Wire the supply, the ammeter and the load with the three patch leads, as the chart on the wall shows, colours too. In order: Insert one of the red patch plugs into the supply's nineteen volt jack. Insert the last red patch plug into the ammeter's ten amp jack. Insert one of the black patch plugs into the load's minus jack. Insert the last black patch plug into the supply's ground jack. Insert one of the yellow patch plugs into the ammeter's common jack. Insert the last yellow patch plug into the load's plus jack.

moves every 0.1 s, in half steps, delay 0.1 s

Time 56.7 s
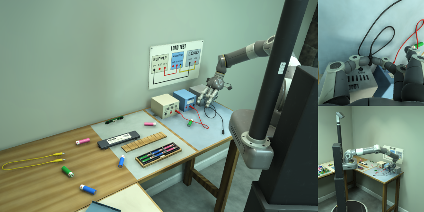C528 R589684602473592473446462425004t500484658i530601674m500511661r470601673e642574539

R512498498468514517500i500505497r500505497
R520498495474522516500t500503499i500504497r500505497
R522500495482526513500i500503498
R520500497489526508500
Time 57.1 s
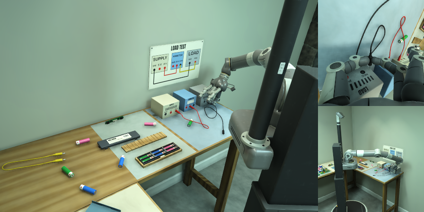C528 R591683602459581458445442441004t500484658i530606671m500511661r470606670e640589541

R510502501495522505500i500502499r500502499
R497508510498514502500i500502499r500502499
R488514518
R488512514
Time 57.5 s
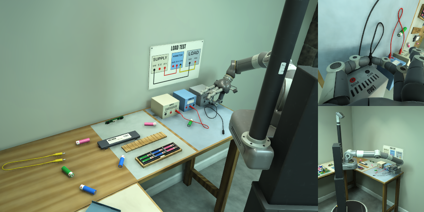C528 R593684602449577462439436453004t500484659i530609669m500511661r470609669e646591540

hold
R502500500
hold
hold
